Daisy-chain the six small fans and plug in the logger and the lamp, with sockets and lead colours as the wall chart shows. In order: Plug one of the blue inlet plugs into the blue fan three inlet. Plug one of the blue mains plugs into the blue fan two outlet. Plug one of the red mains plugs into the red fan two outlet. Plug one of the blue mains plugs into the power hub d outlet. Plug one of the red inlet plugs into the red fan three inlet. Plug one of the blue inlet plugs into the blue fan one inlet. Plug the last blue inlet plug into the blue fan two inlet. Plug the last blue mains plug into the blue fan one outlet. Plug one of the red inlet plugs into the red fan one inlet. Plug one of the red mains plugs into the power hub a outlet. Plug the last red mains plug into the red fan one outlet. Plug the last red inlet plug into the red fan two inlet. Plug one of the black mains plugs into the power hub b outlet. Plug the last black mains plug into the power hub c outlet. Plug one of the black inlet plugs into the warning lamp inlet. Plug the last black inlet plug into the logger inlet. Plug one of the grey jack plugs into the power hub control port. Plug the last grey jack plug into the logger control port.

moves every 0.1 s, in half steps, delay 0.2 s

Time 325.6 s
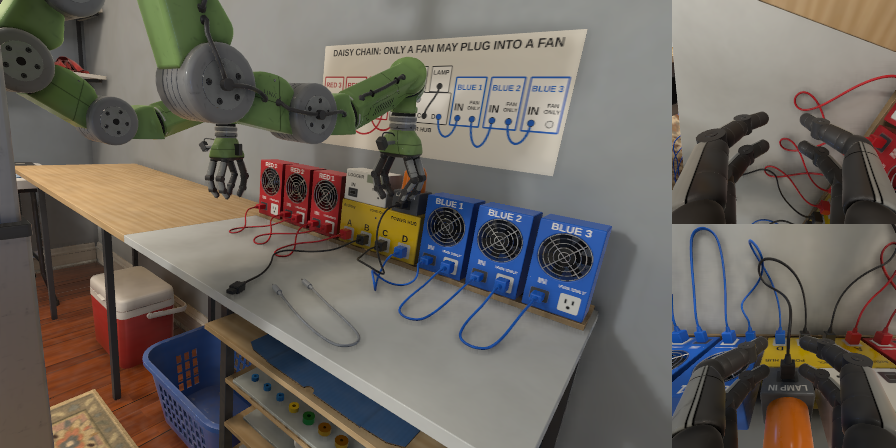C514 R540537472505600505423501563034t519475646i518525646m482525646r482475646e483500416 L435557511505600496552500585034t518525647i518475647m482475647r482525646e382513456

R504502383499502503500 L568512389499556498500
R504508383 L559512385499556498500
R504512383500502500500 L549512381499556498500
R504514383 L537512377499556498500
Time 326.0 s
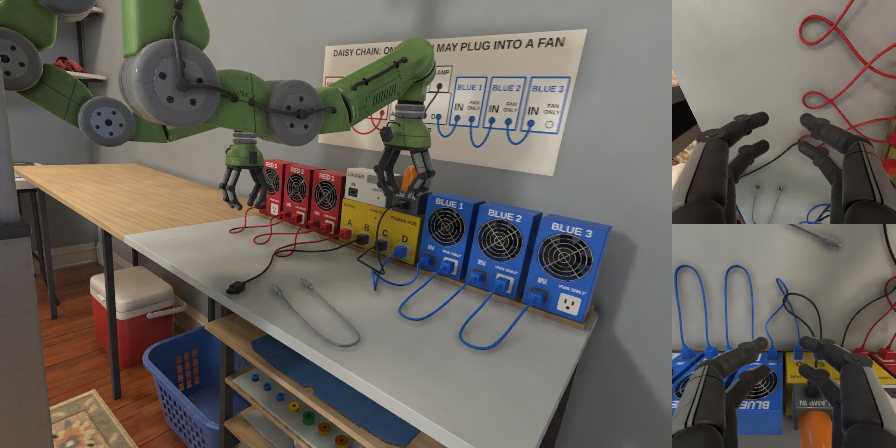C514 R540535449505600506423500564034t519475646i518525646m482525646r482475646e478502402 L450559490503600495582500558034t518525647i518475647m482475647r482525646e384514452

R504520383 L526514374499558498500
R505526385498502501500 L515514371499560498500
R504532387 L508514371497562499500
R503538389499502498500 L507520372497562499500
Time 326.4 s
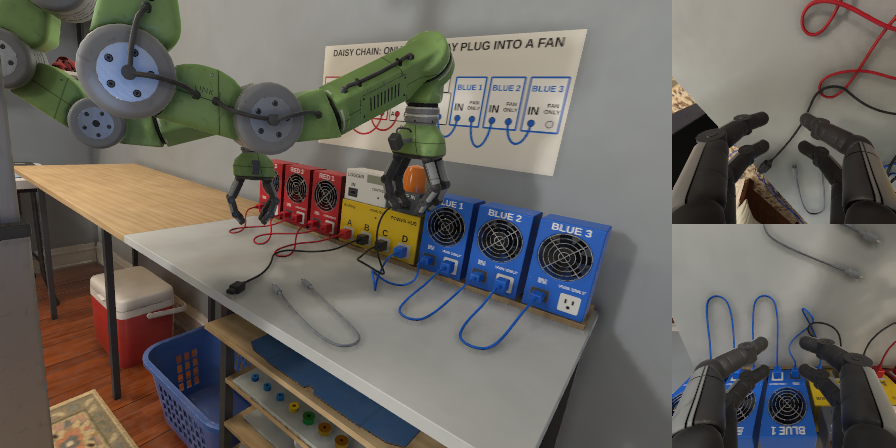C514 R541537426505600507423499564034t519475646i518525646m482525646r482475646e472505391 L458561464501600494598500520034t518525647i518475647m482475647r482525646e384514448

R503542393 L506528379497560499500
R502542403 L512542404497550499500
R503534416 L517552436497536499500
R501526441 L514550468499520498500
